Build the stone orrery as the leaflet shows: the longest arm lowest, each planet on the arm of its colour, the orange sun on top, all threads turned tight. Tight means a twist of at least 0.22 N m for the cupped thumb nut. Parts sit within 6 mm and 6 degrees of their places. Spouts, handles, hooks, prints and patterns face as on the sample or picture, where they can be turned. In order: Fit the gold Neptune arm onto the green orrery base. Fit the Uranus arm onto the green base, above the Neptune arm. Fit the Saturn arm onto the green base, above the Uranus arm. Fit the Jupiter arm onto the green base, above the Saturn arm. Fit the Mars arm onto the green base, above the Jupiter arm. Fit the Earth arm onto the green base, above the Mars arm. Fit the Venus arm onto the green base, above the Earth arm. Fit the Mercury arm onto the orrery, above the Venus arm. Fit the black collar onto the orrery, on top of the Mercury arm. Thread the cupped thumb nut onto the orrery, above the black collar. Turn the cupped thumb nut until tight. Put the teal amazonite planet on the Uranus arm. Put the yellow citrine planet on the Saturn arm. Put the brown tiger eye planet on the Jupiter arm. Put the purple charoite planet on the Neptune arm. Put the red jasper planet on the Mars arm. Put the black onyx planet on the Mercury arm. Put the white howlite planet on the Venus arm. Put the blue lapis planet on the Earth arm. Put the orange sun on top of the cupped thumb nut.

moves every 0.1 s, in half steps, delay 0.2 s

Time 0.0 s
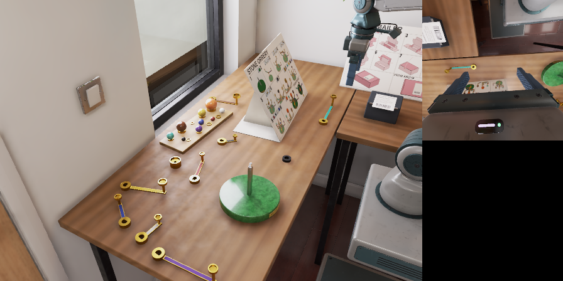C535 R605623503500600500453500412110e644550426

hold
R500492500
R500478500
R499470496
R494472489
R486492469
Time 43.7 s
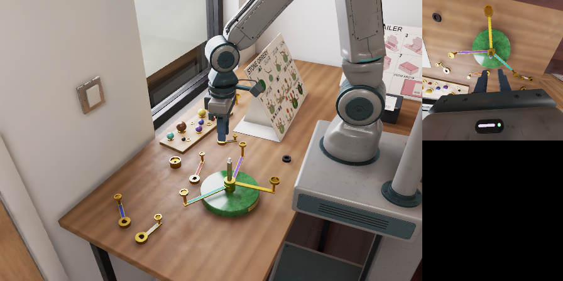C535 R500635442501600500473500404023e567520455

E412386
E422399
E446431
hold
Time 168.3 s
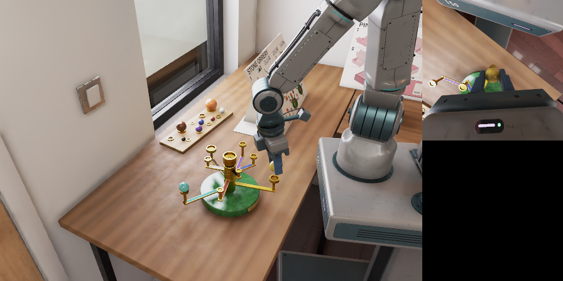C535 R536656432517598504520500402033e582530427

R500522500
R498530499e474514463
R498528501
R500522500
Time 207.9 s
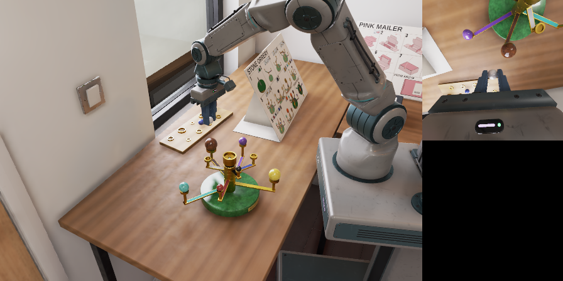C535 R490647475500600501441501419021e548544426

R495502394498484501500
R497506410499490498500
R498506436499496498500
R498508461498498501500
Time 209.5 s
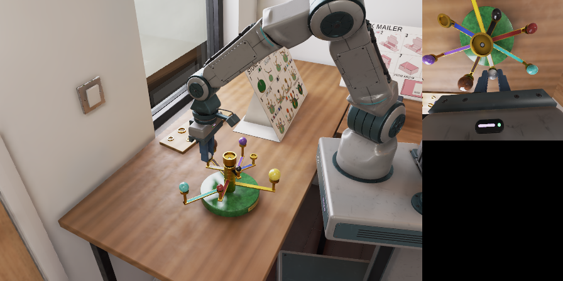C535 R489656446500600500452500412021e552545416

hold
R500500500500500500512
hold
hold
hold
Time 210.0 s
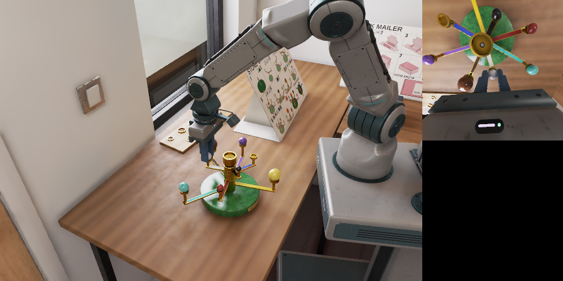C535 R489656446500600500452500412033e552545416

R500492500
R501480502e511496493
R500464508e516490500
R498448523
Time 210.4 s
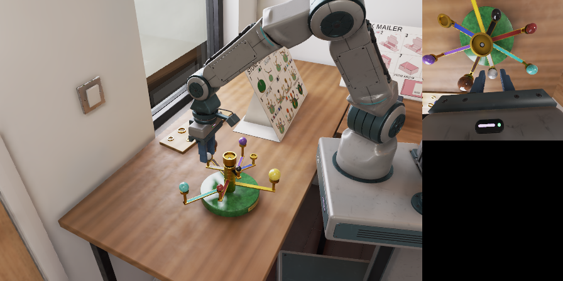C535 R489654447500600500452500412033e553544415

R495448553
R493464591
R489486615500500500505
R487502625
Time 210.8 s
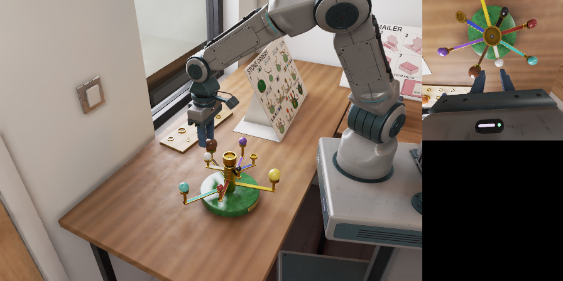C535 R488645457500600500452500412033e554542421

R488512627e442528548
R487518625
R487526625502500499500
R489530625
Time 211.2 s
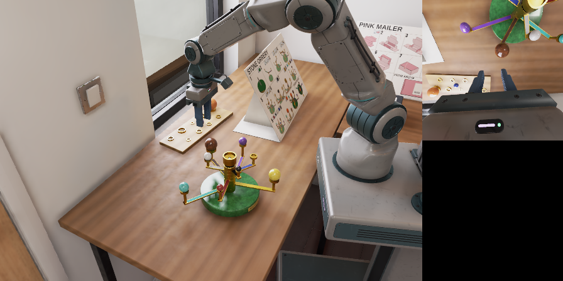C535 R485647484500600500452500412038e543547432

R489534623
R488538621e448552576
R488544619e452560579
R489550617e458564585
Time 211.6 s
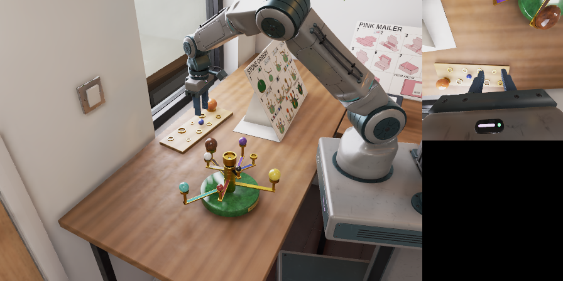C535 R482654511501600500452500412038e531557448

R491554606e466564581
R492556589
R493552560
R497540534
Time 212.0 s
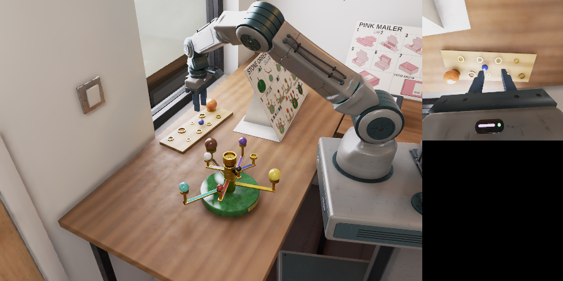C535 R480665533501600500452500412038e523571466

R499524513
hold
hold
hold
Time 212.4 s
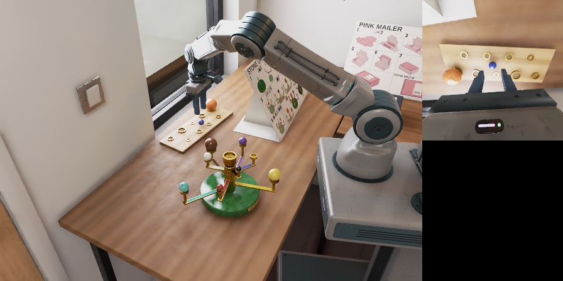C535 R480671538501600500452500412038e522575470

hold
R498516501
R498534501
R500552500
R500560500
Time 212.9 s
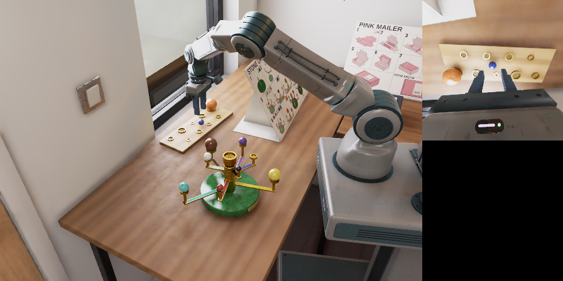C535 R479674538500600500452501412038e521577471

R500550500
R500530500
R499512498
hold
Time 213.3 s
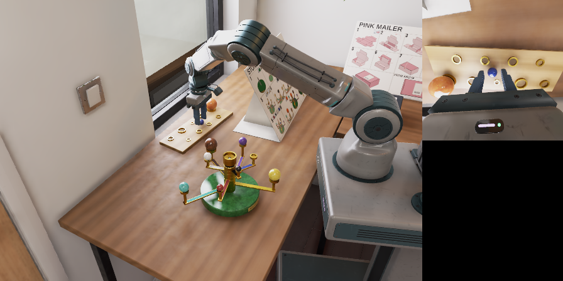C535 R479684538500600500452501412038e519582473

R500500500
R500500500500500500462
hold
hold
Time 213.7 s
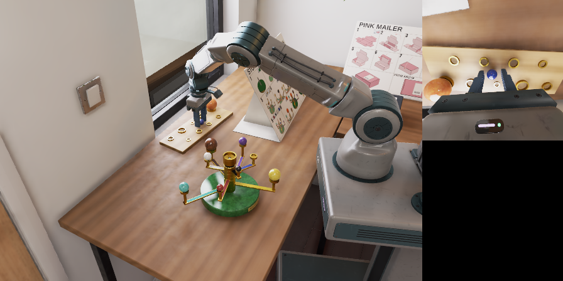C535 R479685538500600500452501412038e519582473

hold
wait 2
R500486500
R503474495e503486487
R514460474e508466469
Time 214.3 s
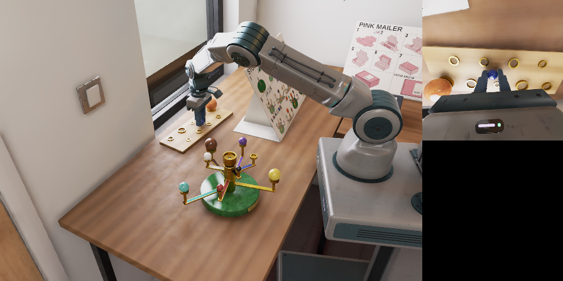C535 R479685538500600500452500412022e519582473

R526454448e516444452
R537448422500496500500e528424435
R545452403500490500500e538418426
R551456394499484498500e547418426
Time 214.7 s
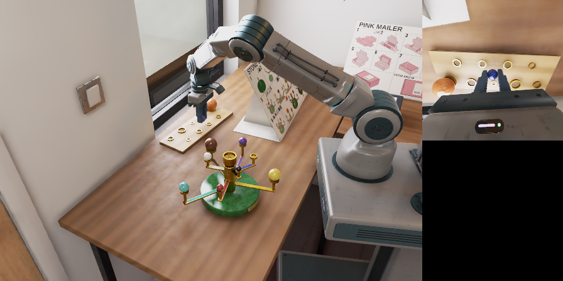C535 R483676530500600501452500412022e523570463

R552460391499480498500e555422428
R552464391499476498500e563428432
R554466391499474498500e571432438
R555466393499472498500e576436445
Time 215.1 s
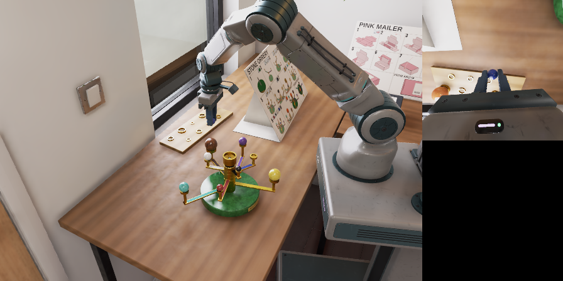C535 R494667508500600501464501407022e534553447

R555466393498470499500e582440450
R554468391498472499500
R554470391500474500500
R554470391500476500500
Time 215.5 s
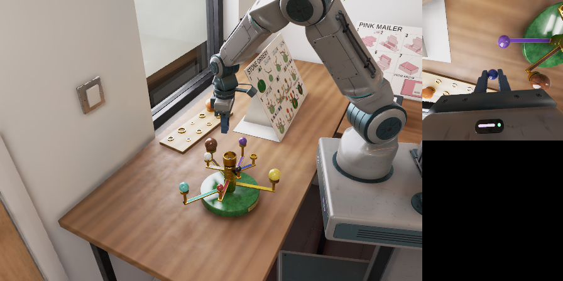C535 R505660485500600500484500401022e552540436

R553472395499480498500
R548474407499486498500
R539478421499492498500
R529484445
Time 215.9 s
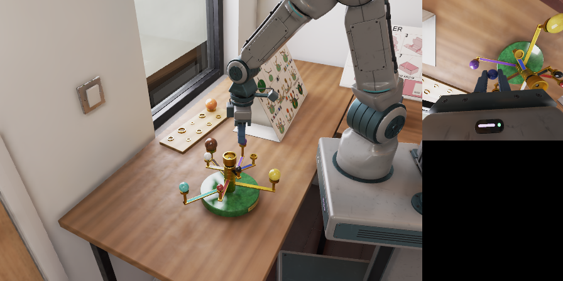C535 R517654462500600501500501400022e574531434

R518490466
R508496483
hold
hold
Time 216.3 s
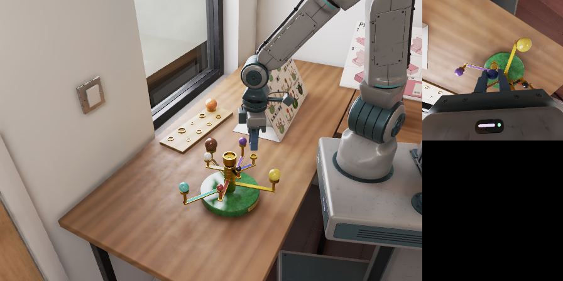C535 R523651451501600501502501400022e582529436

hold
R498510501
R496522501
R499528502
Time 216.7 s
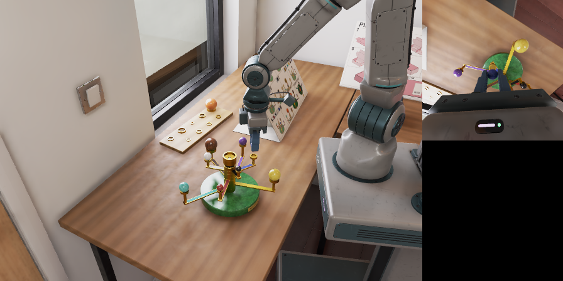C535 R523651451500600500502500400022e581529436

R499528502
R501522502
R500514500
R502506499
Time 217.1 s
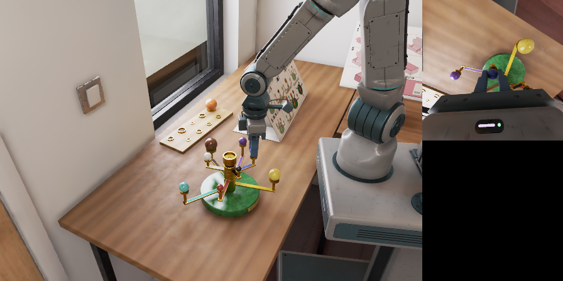C535 R522657451501600500502500400022e575531432

R502502499
hold
hold
R500500500500500500512
hold
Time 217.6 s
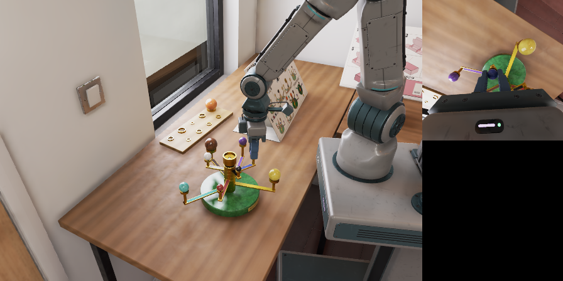C535 R522658451501600500502500400022e574531432

hold
hold
R500492500
R500480500
R496466509e528492511
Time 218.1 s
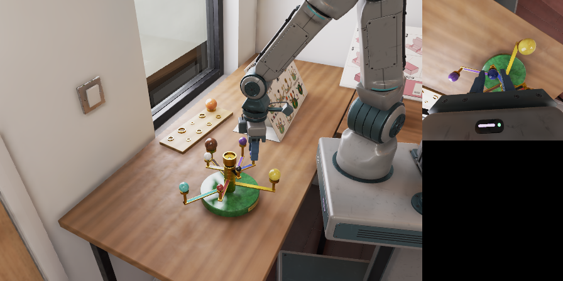C535 R522658451501600500502500400034e575531432

R489458528502502499500
R475460554503504497500
R462470584505506497500
R454480607505508497530
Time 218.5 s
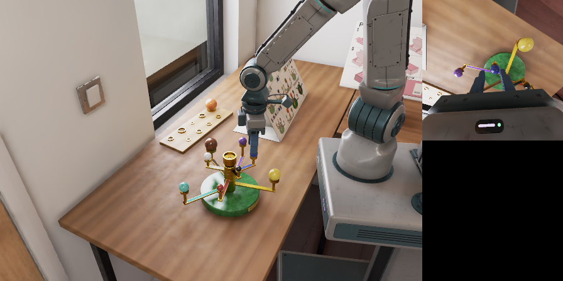C535 R521650455501600501501501400034e579530435

R452486618505510497500
R451490622505512497500
R451496622505514497500
R455500621505516497500e407546524
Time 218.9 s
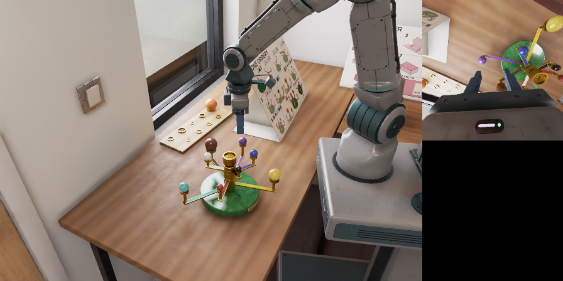C535 R511646478504600504495505400064e563535435

R458504623504516499500e413550537
R460508622504514501500e421550552
R462510624502514501500e428552564
R465514625502514501500
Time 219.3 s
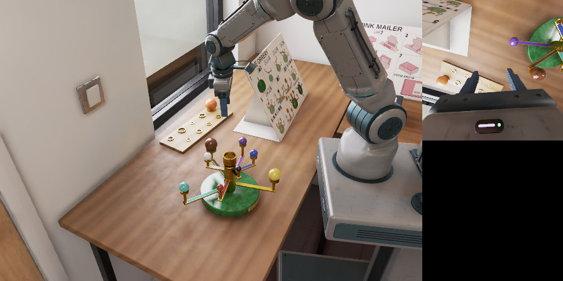C535 R501646504507600506484507402064e544546443

R467520625501512502500
R470526624499512504500
R476530622497510505500
R480538619497510505500
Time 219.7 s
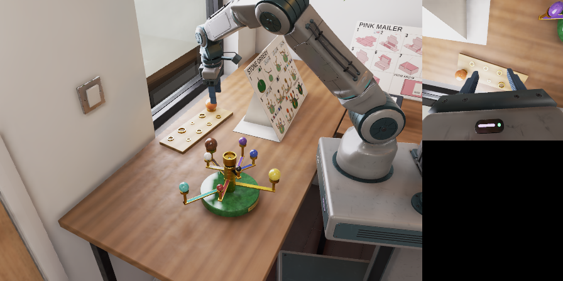C535 R494650531507600506475508404064e531559461

R483546618496508507500e481582602
R490554604496504507500
R495560584496500507500
R498556556498500507500
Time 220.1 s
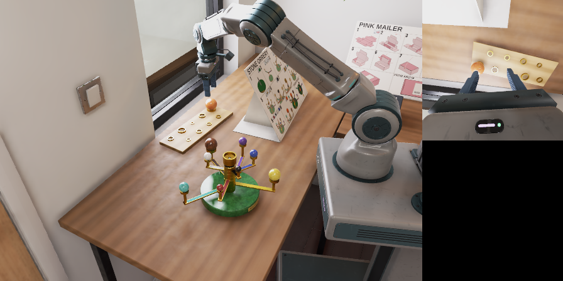C535 R490659556504600502468503405064e527576483

R499544529
R498526509501500502500
hold
hold
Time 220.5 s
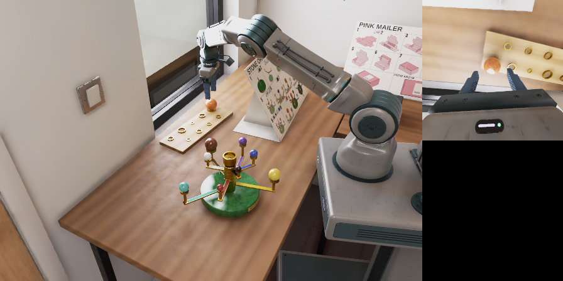C535 R490670567500600500468500405064e528584492

hold
R500500500
R500502500
R500512500
R502526499
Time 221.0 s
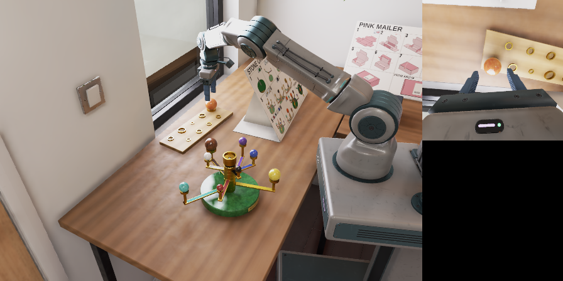C535 R489671567500600500468500405064e527584492

R502542499
R500548500
R500540500
R500524500
